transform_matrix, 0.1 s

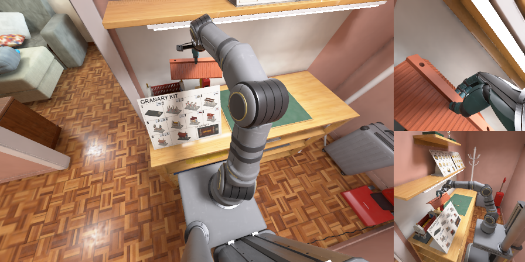R 604 -13 370, 16 -2 -99, 96 -21 17, 17, tips 12 25 104, 18 54 105, 3 55 105. Base. Head -15 58. Camera 7 141 717, 51 -14 -85, -26 -97 0
matrix: 0.211 0.963 0.165 0.604 0.977 -0.211 -0.021 -0.013 0.015 0.165 -0.986 0.370; gripper: 0.017; thumb: 0.012 0.025 0.104; index: 0.018 0.054 0.105; middle: 0.003 0.055 0.105
base: 0.000 0.000 0.000
head: -0.261 1.011

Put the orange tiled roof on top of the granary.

matrix: 0.038 0.979 0.201 0.621 0.999 -0.041 0.010 0.050 0.018 0.200 -0.980 0.360; gripper: 0.002; thumb: 0.015 0.044 0.097; index: 0.017 0.042 0.101; middle: 0.003 0.050 0.102
